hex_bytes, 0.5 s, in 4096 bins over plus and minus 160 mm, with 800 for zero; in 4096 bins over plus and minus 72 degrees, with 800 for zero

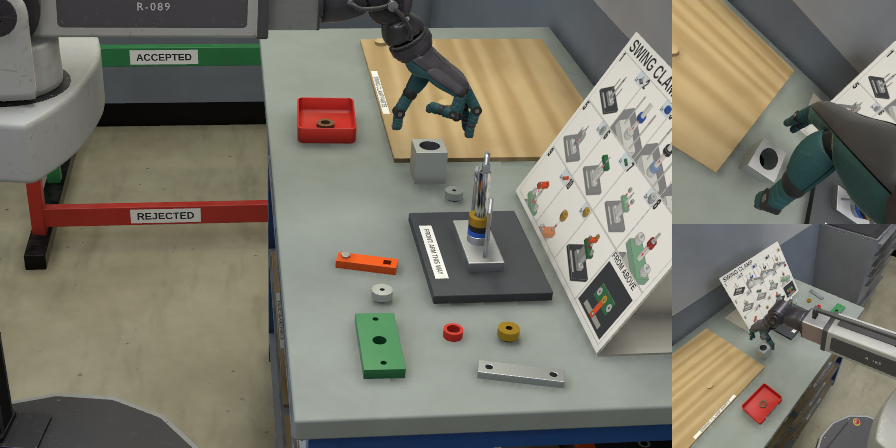R 173 709 1534, -11 99 -1, 99 11 9, 93, tips 15 -10 122, 24 103 119, 6 104 123, -9 31 78, -18 32 70. Camera 1661, 1 50 86, 100 -3 0

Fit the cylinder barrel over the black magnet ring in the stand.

8047FC8CB80080080036280289180180376F8248037807FC800800800800800800
